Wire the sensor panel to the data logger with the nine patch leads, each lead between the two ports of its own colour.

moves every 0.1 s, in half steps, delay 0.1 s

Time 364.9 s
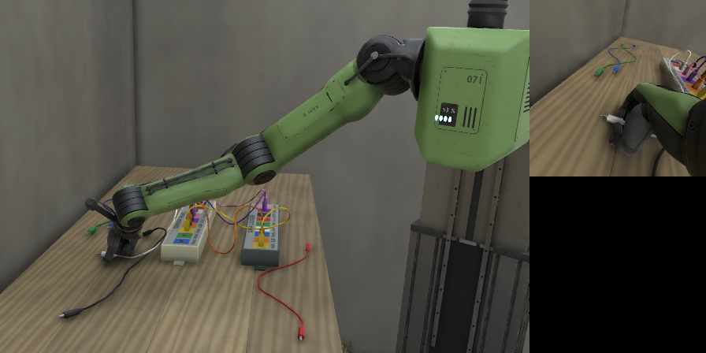C517 R414642538461592502507501600001t518534605i519558606m507543572r490540564e499575532

Rm500500497r500500497
Rm500500497r500500497
Rm500500497r500500497
R500500498
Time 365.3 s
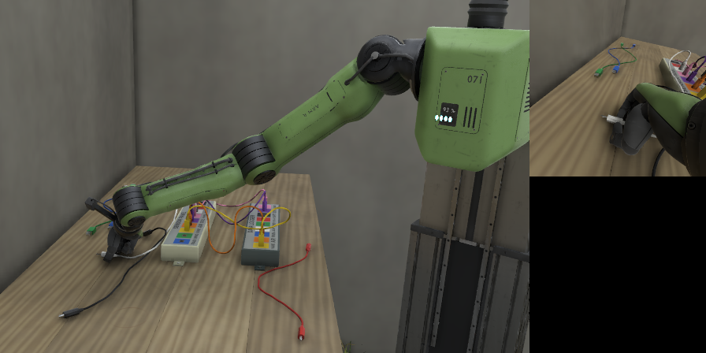C517 R414641538461592502507501600001t518534606i519557607m507543568r490540560e499575532

R500492498t501507497i501494497m500500497r500501497e500488498
R500478500e500474498
R502462500500500500500t501504498i501496498m500500497e500462500
R502450500t500502499i500498499m500501498r500501499e500456502
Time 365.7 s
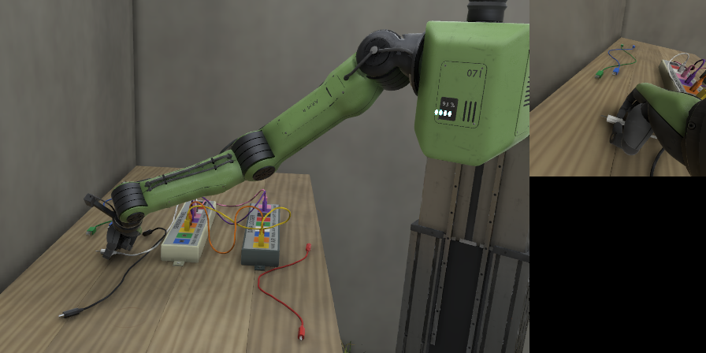C517 R414638538461592502507501600001t518534606i518557608m507543565r490541557e499573531

R502442500m500501499e500454504
R500446502m500501501r500501501e500454502
R500452502e500456500
R502456500e500456500
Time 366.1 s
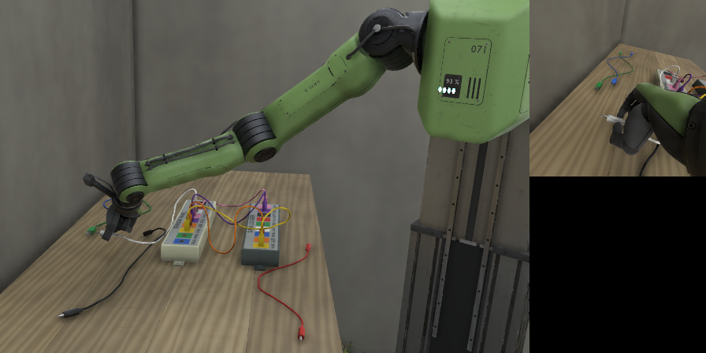C517 R414627538461592502508501600002t518534606i518558608m507544564r490542557e499562532

R502454500e500456500
R502456500e500456500
R502456500e500456500
R502454500e500456500
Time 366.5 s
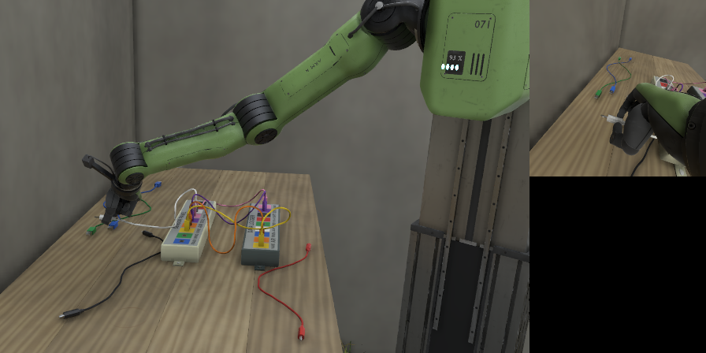C517 R414617538461592502508501600002t517534606i518558608m507545565r490543558e499552532

R502452500e500456500
R502454502e500456500
R502458502e500456498
R502466500e500458496
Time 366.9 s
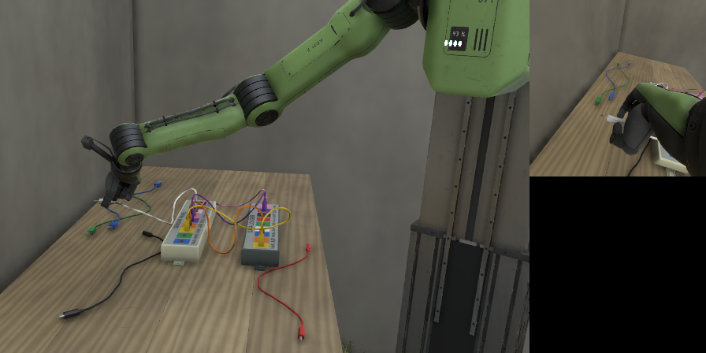C517 R414607538461592502508501600002t517534606i518558608m507545565r490543558e499543532

R500478498e500470496
R500490500e500486498
hold
hold
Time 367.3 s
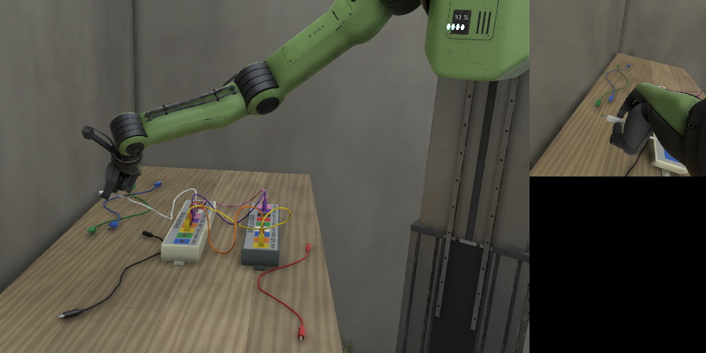C517 R414603538461592502507501600002t517534606i518558608m507545565r490543558e499536531

hold
hold
R502498502504490496500t501503499i501495498m500500501
R506500506510478490500t501506497i502493496
R508502510514468488500t501507496i502492495m500500499r500500499
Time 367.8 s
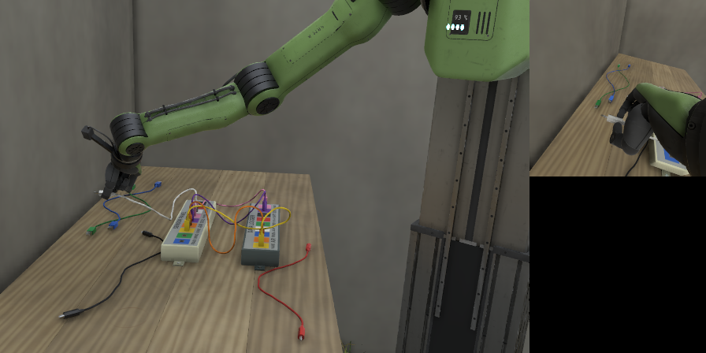C517 R414603538463593502505500600002t518534606i518558608m507545565r490543558e499536532

R510500512516462488500t501509496i502491495
R510498512518458488500i501491496m500500498
R508496512518456490500r500501499
R506496514518456494500
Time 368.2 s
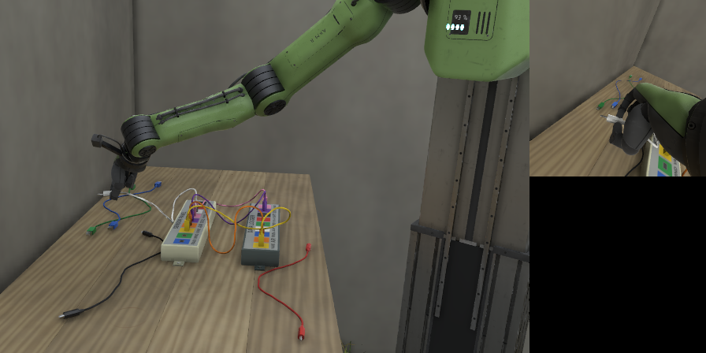C517 R417603541471596504477489597001t518534606i520557607m507545564r490543557e503538540

R506498512518454494500
R504496512518454494500
R504496510516456496500
R504496508516456496500
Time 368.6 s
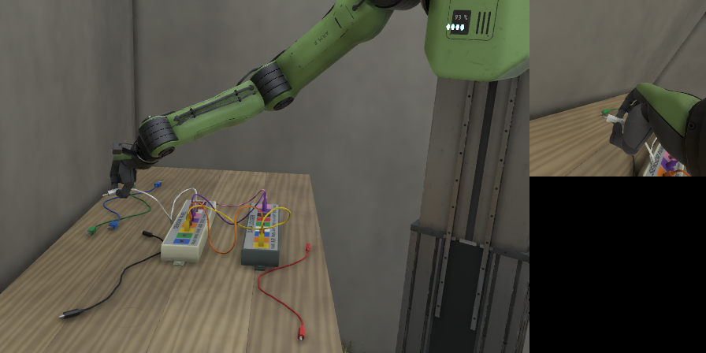C517 R418603544474596508445479581001t518534606i519557608m507545563r490544556e507536552

R504498508516456496500
R502496508516456496500
R504496506516456494500
R504496504516454494500
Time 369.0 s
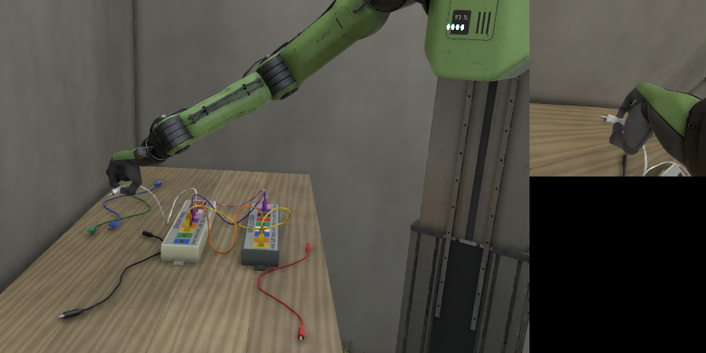C517 R419602546474596511421473555001t518534606i519557608m507545563r490544556e509531562

R504496504516456494500
R506498502516456494500
R508498500516456494500
R508498500516456494500
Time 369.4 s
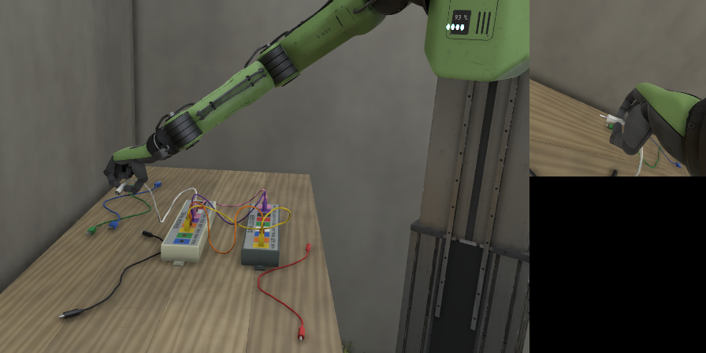C517 R420601547475596514406472521001t518534606i519557608m507545563r490544556e510524569

R508498500516454494500
R510498500516454494500
R510498498516456494500
R512500498516456494500
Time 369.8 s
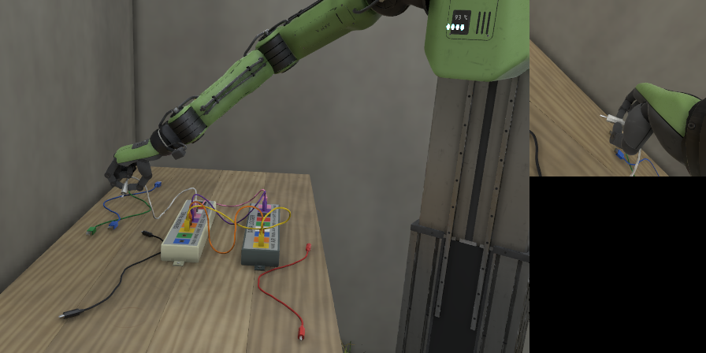C517 R421600547474595517404477485001t518534606i519557608m507545563r490544556e509516573

R514500498514454494500
R516500496514454494500
R518500496512454494500
R520502498512454494500
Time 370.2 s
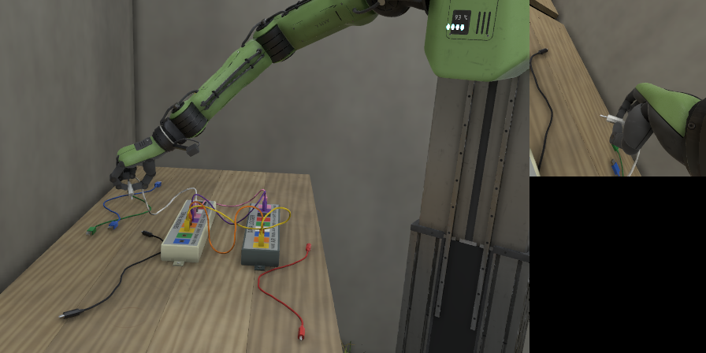C517 R424600546472594519414485451001t518534606i519557608m507545563r490544556e507510575

R522502498510454494500
R526502498510454496500
R528502498508454496500
R530502500506452496500
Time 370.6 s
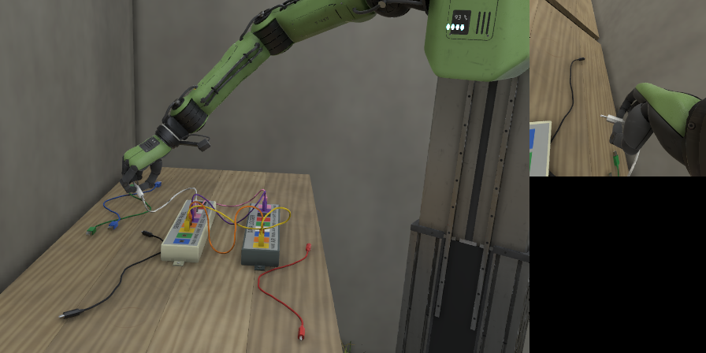C517 R429601546470594517436493423001t518534606i519557608m507545563r490544556e506506575

R534502500504452498500
R536502500502452500500
R542500502500452502500
R544500504498452504500
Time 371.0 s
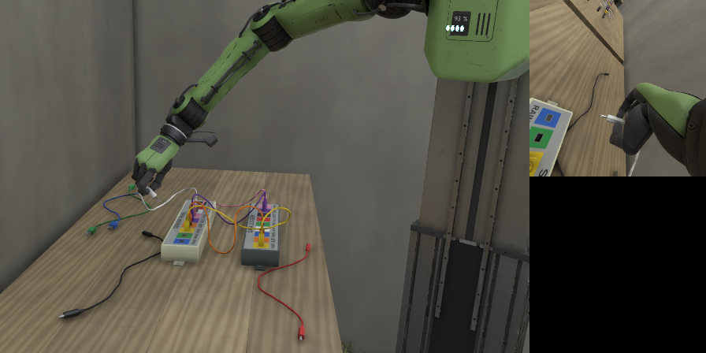C517 R435602545466594508468497405001t518534606i519557608m507545563r490544556e505504576

R546500506496454506500
R550498506494454506500
R552496506492454508500
R554496508490454510500t502510496i501491494
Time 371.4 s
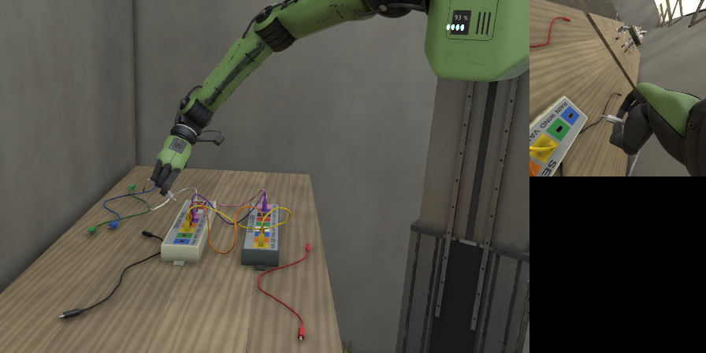C517 R445602546462592492504493400001t518534606i519557608m507545563r490544556e507504578

R556494510488456512500
R558492512486456514500t502511495i502489494
R562490513482458518500t502513494i503488493
R564490515478462520500t502515492i503486491
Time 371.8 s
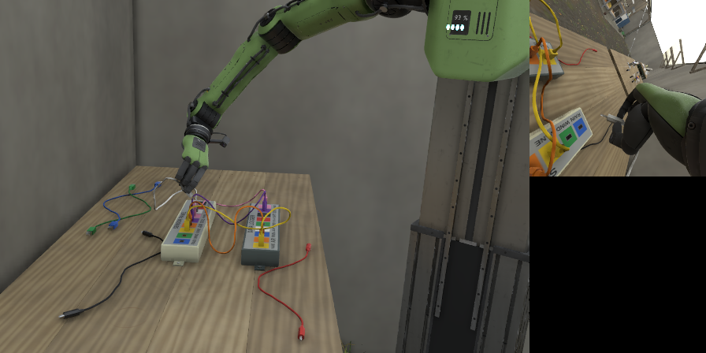C517 R457600547459587471538487408001t518534606i519557607m507545563r490544556e510505580

R566490517478464522500t502517491i503485490
R568488519476468524500t502518490i504483489
R570488519472472528500
R574488523470478530500i503483488
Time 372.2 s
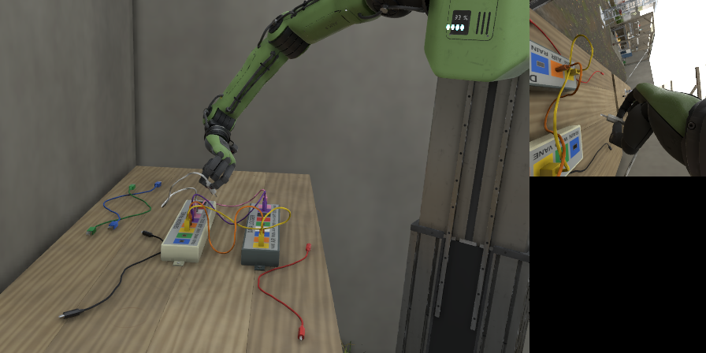C517 R471598550457572446563482425001t518535606i519557607m507545563r490544556e516509583

R576490523470482532500t502516491i503485490
R574492523472488534500t502518490i504483489
R568494521474494534500t502516491i503484490m500501499
R556494518478498530500t502514493i503486491
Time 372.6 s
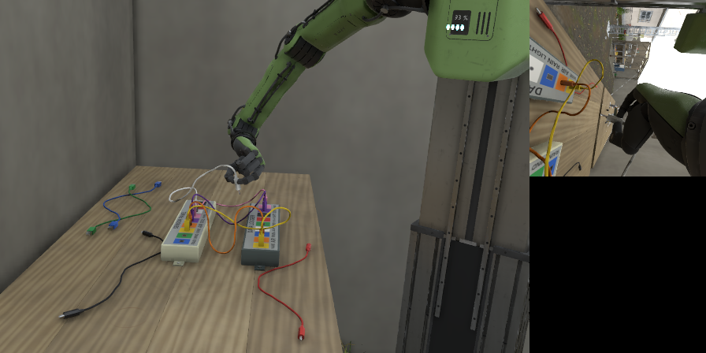C517 R487595554450547427577485438001t518535606i519557607m507545563r490544556e527514587

R542494512486498522500t501510495i502490494r499500499
R524496506492498512500t501508497i502492496
hold
R500500498500500500500
